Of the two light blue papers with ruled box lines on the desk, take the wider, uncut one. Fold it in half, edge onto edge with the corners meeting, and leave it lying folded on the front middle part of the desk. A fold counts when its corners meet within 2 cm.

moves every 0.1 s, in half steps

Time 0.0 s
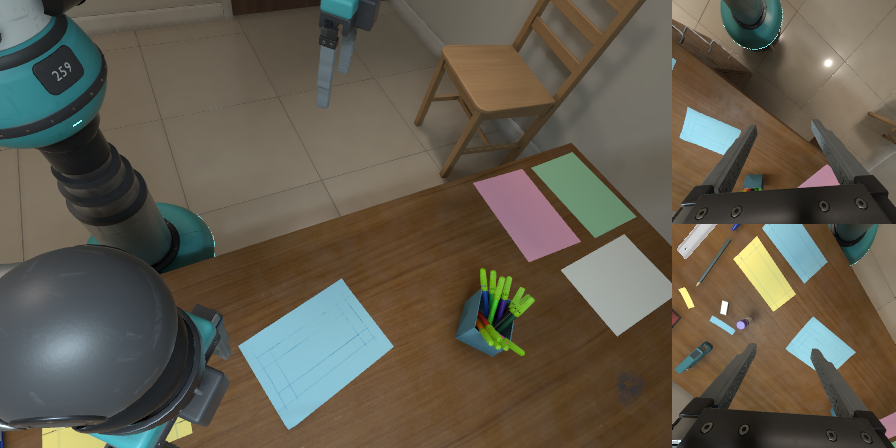C558 R478599257500600500536500593080e413556259 L511592366500600500535500594080e480543425

R500500500500500500470 L500500500500500500460
R509508509500504500500 L502510492498500501460
R526520522500508500500 L505526477494500501460
R543536536500514500500 L511546462489498504460
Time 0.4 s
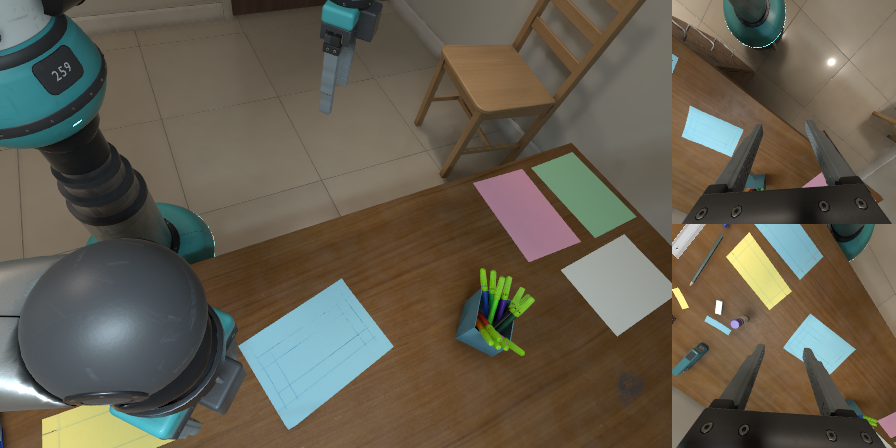C558 R482602260500600500540500592052e415557260 L512596363500600497535503594058e481544424

R555548545500520500500 L514558451487498505460
R557558549500524500500 L516564446485498506460
R556564547500524500500 L515566444484498504460
R552568545500524500500 L515566444484496504465
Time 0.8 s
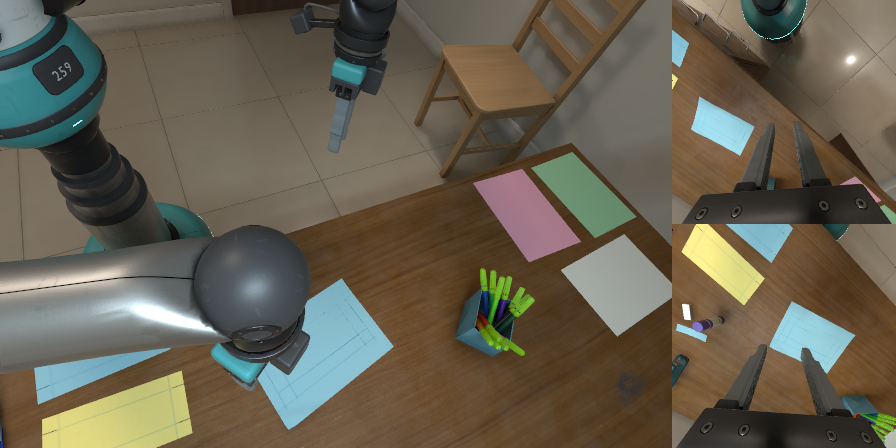C558 R494615270499600500555501583050e426561266 L515610351495599487533514593022e485552419

R549570544501524497500 L515564444484498504500
R546576538501526497500 L517564443484498504500
R542580534500526500500 L517564443484498504500
R536582533500524500500 L515566444484498504500e506540469
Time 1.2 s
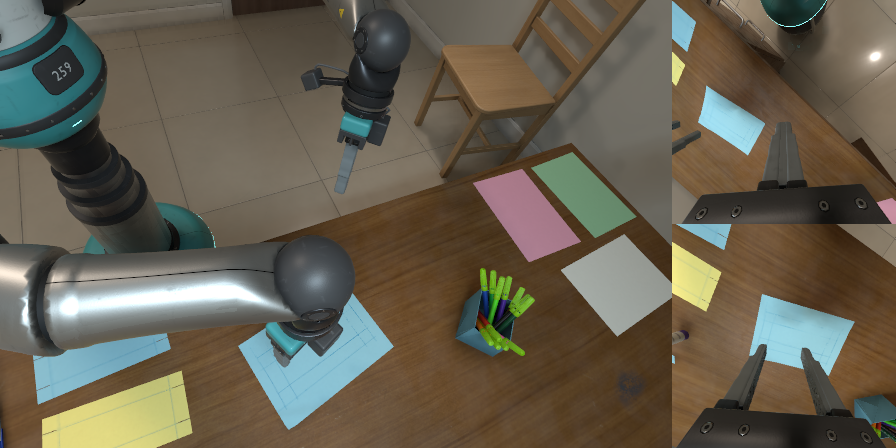C558 R503629277499600500569500573050e436569274 L517622340492597477531525592000e487562412

R532582528499522498500 L515566444484498504500
R525578521499520498500 L515564444484496504500
R519574514500516500500 L518564445484496504500
R512556509500512500500 L514550456486498503500
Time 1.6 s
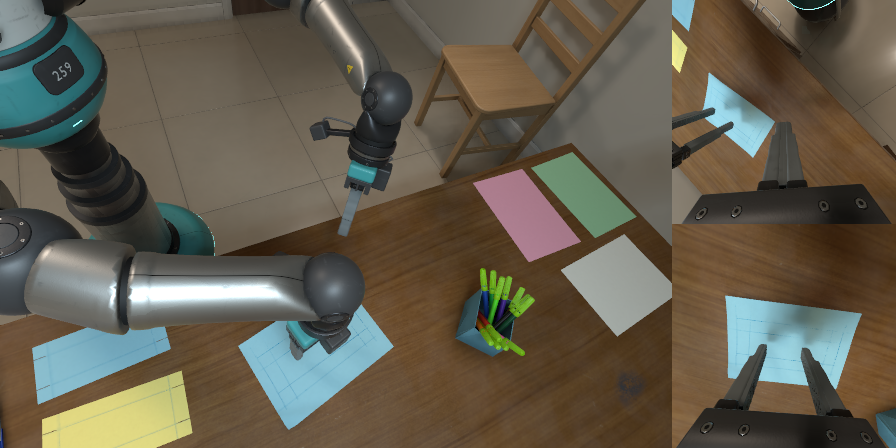C558 R509648282499600500579501561050e442578281 L521638327488593464527537589000e488572403

R506530506 L506528474491500500500
R504510503499502498500 L503510489
hold
hold
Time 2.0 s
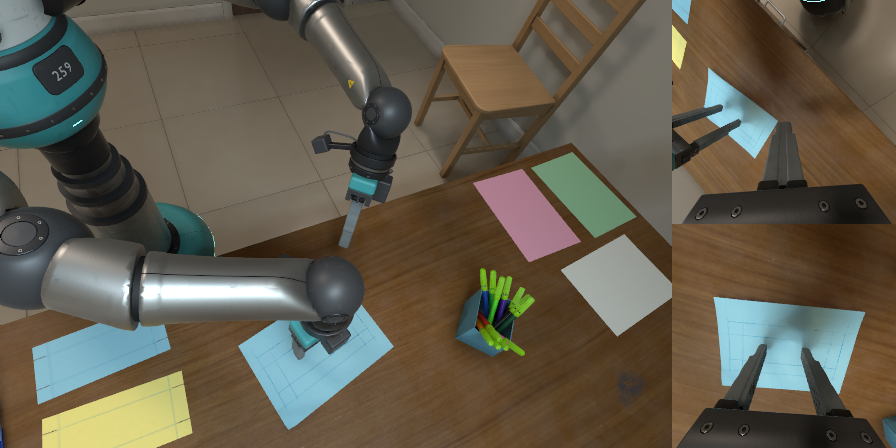C558 R510650283500600500581500559050e443580283 L521640324488592462527540588000e487575400

hold
hold
R500504500
R500508500
R498510501
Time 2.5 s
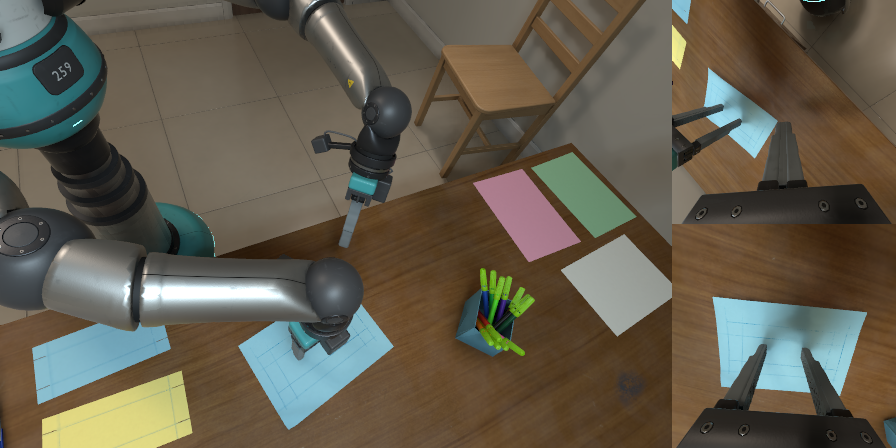C558 R510652283500600500581500559050e443581283 L521640325488592462527540588000e488575400

R500510500
R499512498
R500512500
R500510500
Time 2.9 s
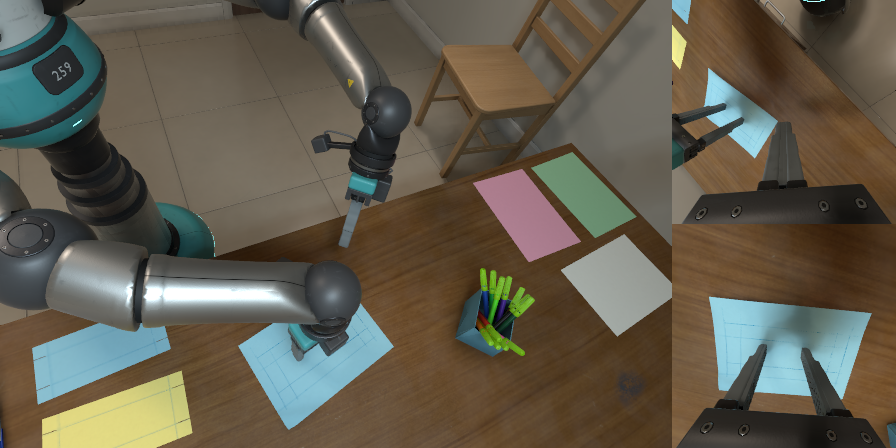C558 R510653283500600500580500559050e443582284 L521640325488592462527540588000e487575400

R500500500
hold
hold
hold
hold
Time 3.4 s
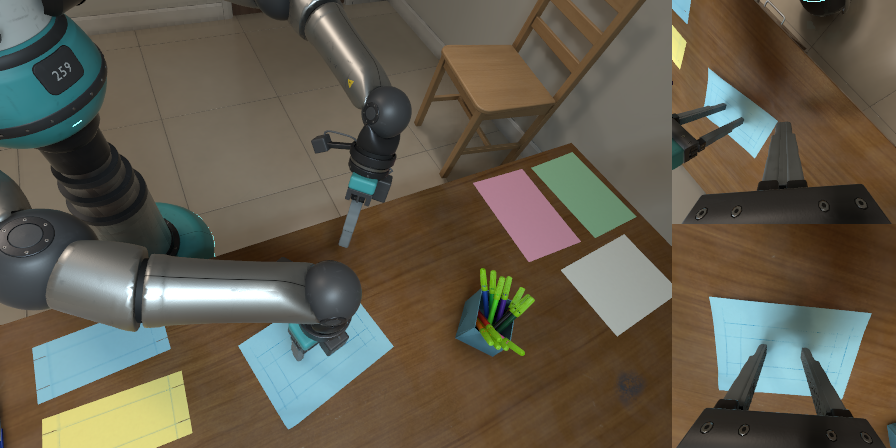C558 R510653283500600500580500559050e443582284 L521640325488592462527540588000e487575400

hold
R497500504500504500500
R490500515500512500500
R483502523500522500500
R476502531502532499500
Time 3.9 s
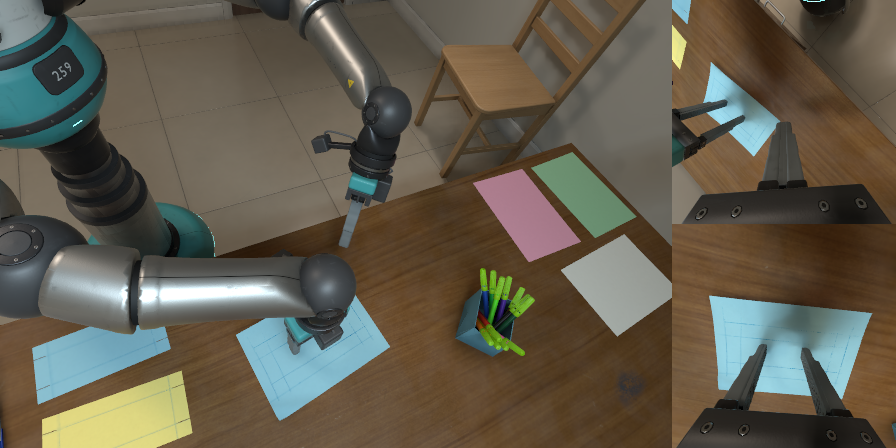C558 R508653286500600499585500552050e442581281 L521640325488592462527540588000e488575400

R473502538502536499500
R472502540500538500500
R474502540501538502500
R473502538503538501500
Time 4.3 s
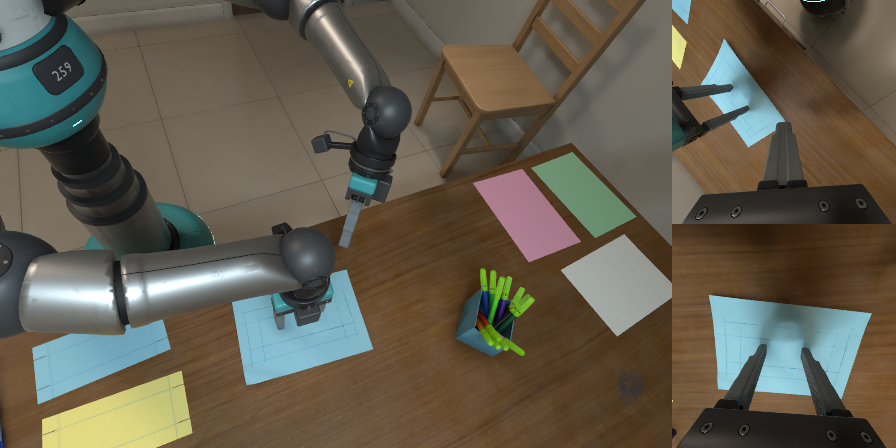C558 R502653294500600499596500526050e438581277 L521640325488592462527540588000e488575400

R474502535502538499500
R475502534500538500500
R476502536501538502500
R477502533501538502500
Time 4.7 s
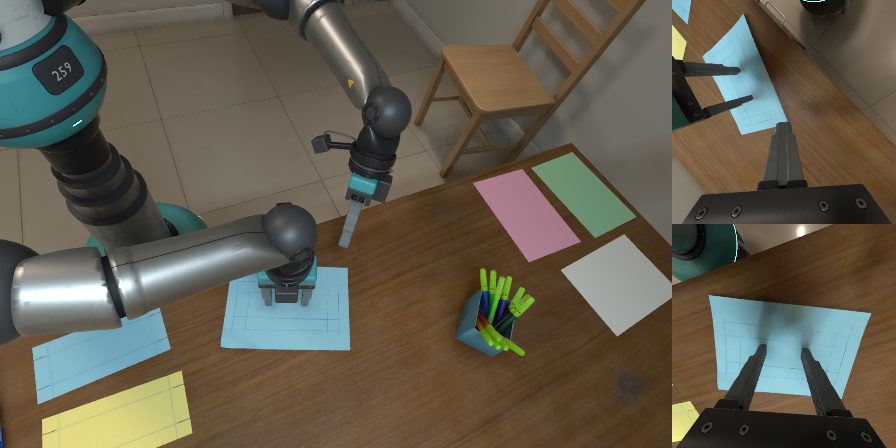C558 R497653301500600500600500498050e437580275 L521640325488592462527540588000e488575400

R478502530500540500500
R480502529500540500500
R479504528503538501500
R480504527503538501500
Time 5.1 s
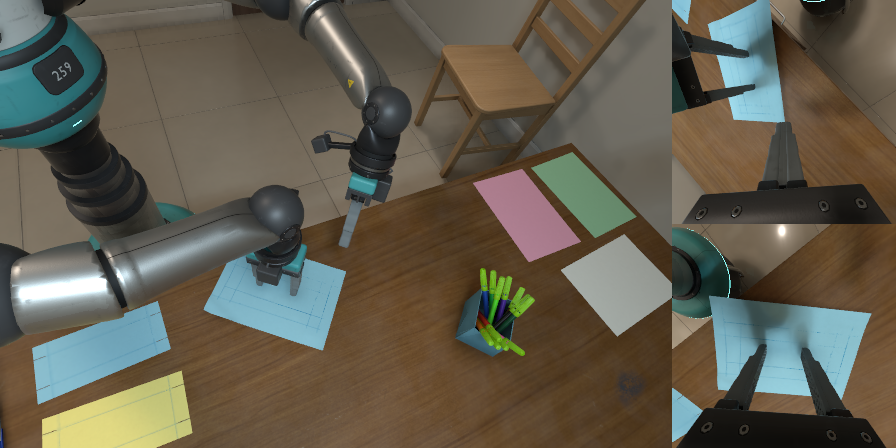C558 R492653308500600500595500470050e436581274 L521640325488592462527540588000e488575400

R480504527500538500500
R482502526500538500500
R483502523501538502500
R487502521501538502500
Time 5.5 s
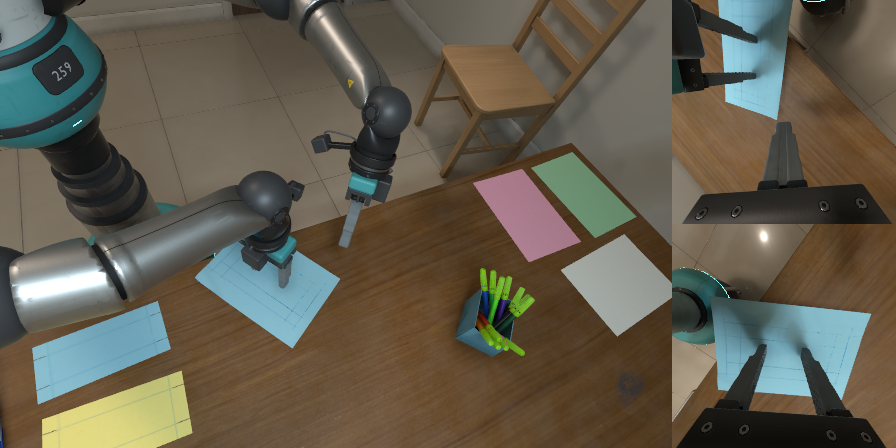C558 R489653313500600500583500444050e435581274 L521640325488592462527540588000e488575400

R487502521500538500500
R487502518500538500500
R490502515500538500500
R492502514501538502500
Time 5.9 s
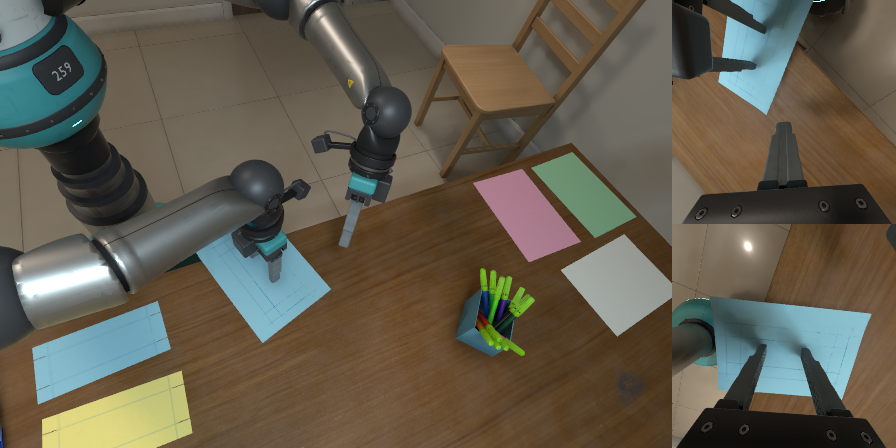C558 R486654317500600499563499423050e436582274 L521640325488592462527540588000e488575400

R494502510501536502500
R497502506500528500500
R497502504500518500500
hold
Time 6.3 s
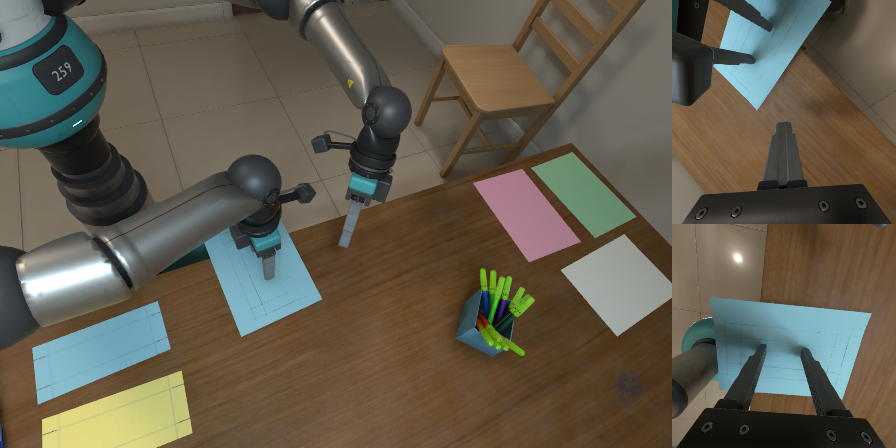C558 R485654318500600499546499411050e436583274 L521640325488592462527540588000e488575400

hold
R496484505498500496500 L494500489
R490466510495502491500 L486500478
R474456519490504482500 L477500467
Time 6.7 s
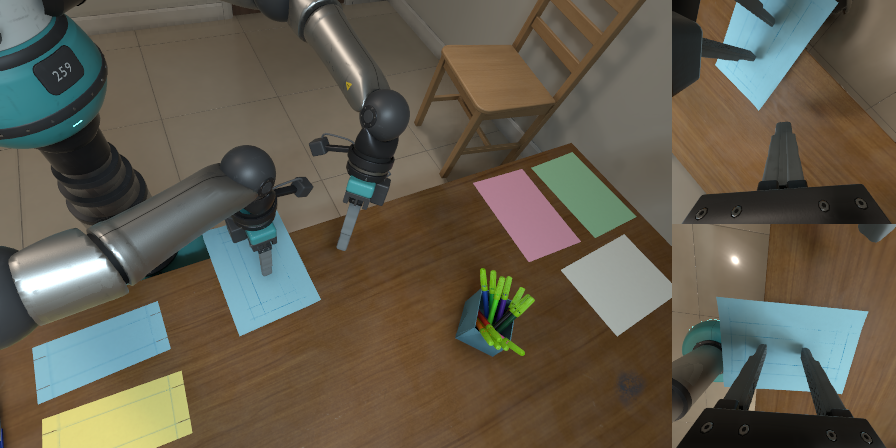C558 R484650320503600498544496410050e435581274 L520640322488592462527540588000e487575399

R458462528486504478500 L477500462
R457478533480500477500 L475500459
R465490535479498475500 L475502459500498500500
R471496543479496475500 L475502459
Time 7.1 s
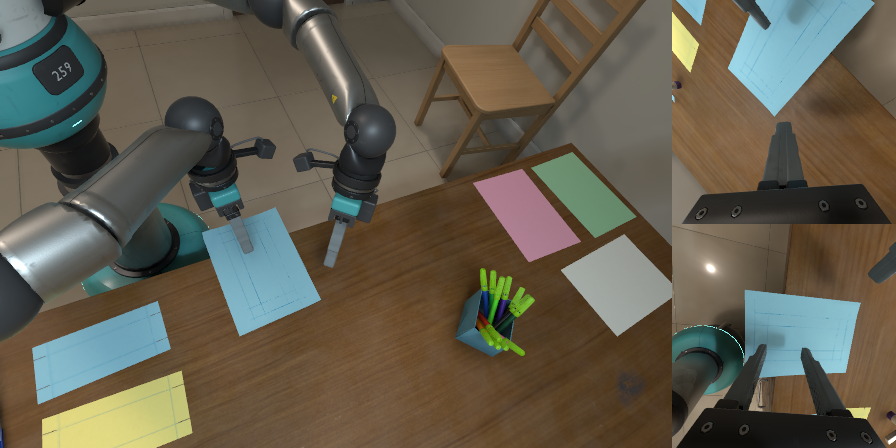C558 R477645325518597486542479412050e437578275 L515640315488592462527540588000e486575393

R477498545480496477500 L474502457
R481500545479496478500 L475502459
R484500541478496476500 L473504460
R486502533479494475500e540494574 L476510465500498500500
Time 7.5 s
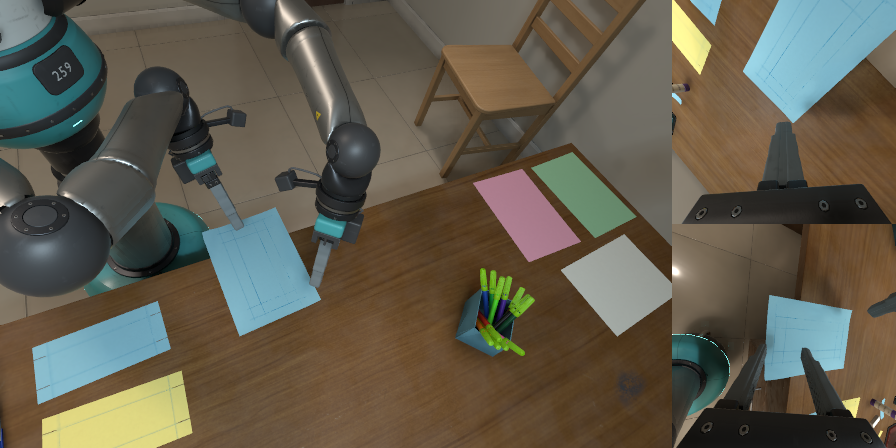C558 R472644336538587470538455419050e446580288 L509641305488592462527540588000e485576387

R490508524480494477500e536484574 L482518471
R494524515479494478500e532490578 L490528482
R497540506479494478500e525502580 L496532493
R508540482481494483500e516490553 L500530500
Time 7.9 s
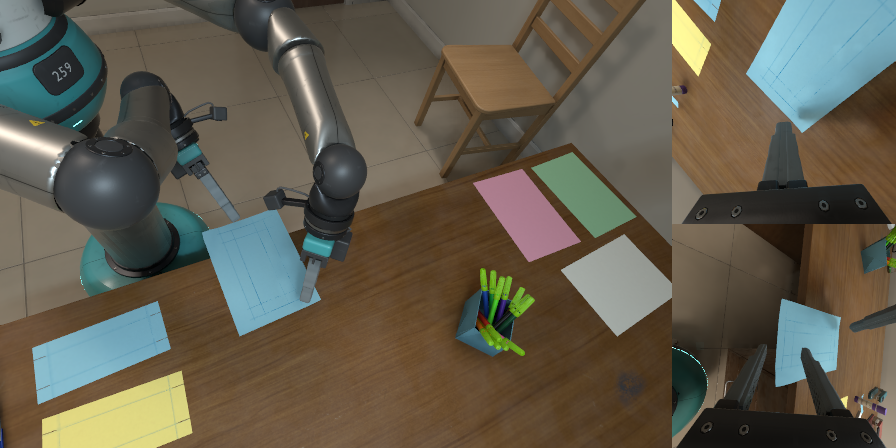C558 R470649339554573459532436430050e454578305 L506646301489592462526540588000e483579383

R519534460484496488500e507486517 L500526500
R518520463e500492496 L502516499
R509510479497500499500 L502508499
hold
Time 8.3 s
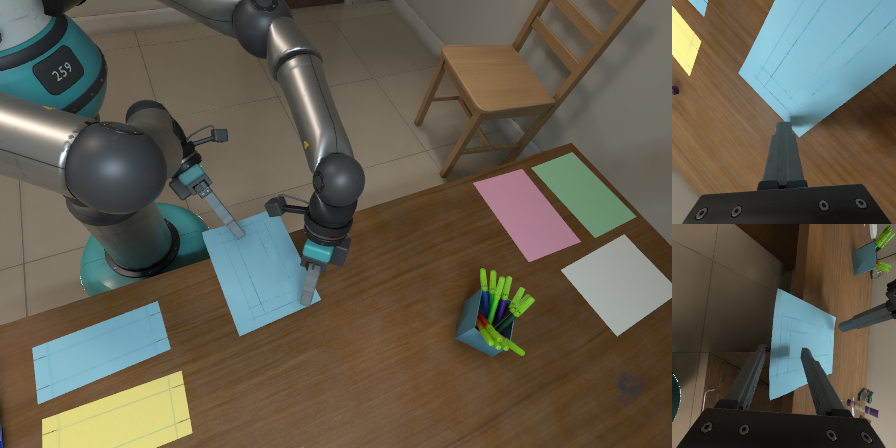C558 R474654333559567455530430435050e454577307 L506650301489592462526540588000e483581382

R501500497
hold
hold
hold
L499504498
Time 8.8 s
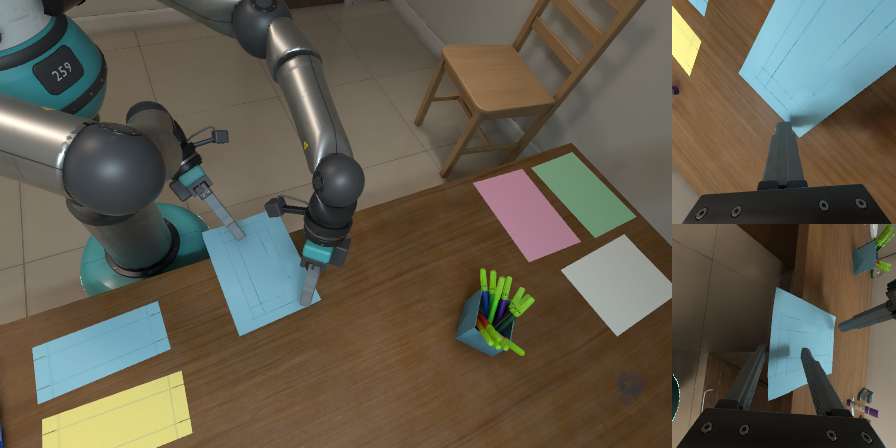C558 R474654332559567455530430435050e454576306 L506650300489592462526540588000e483581382

L498508496500502500500
L498510496
L499510498
L500512500
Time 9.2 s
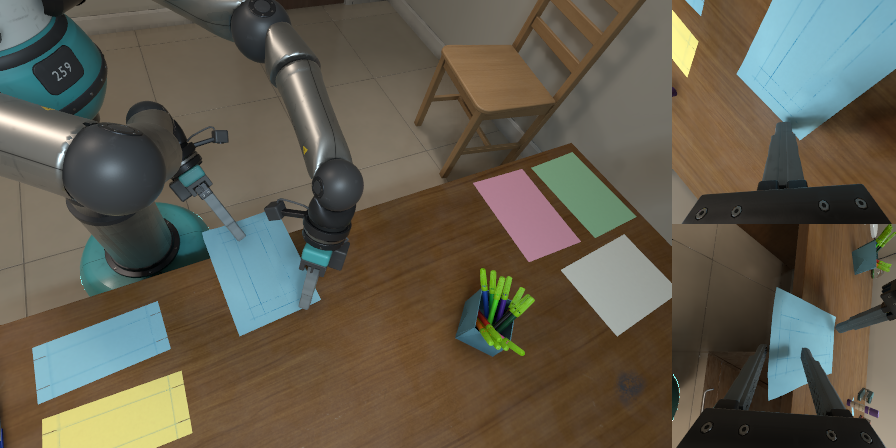C558 R474654332559567455530430435050e454576306 L506652300488592462527540588000e482582381

L500512500
L500510500
L500510500
L500500500
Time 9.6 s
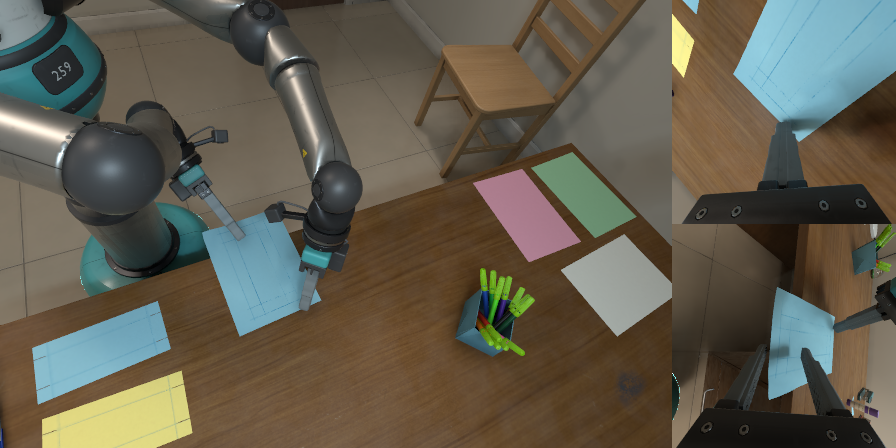C558 R474654332559567455530430435050e454576306 L506654300488592462527540588000e482583381

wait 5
L500502500
L500504500
hold
hold
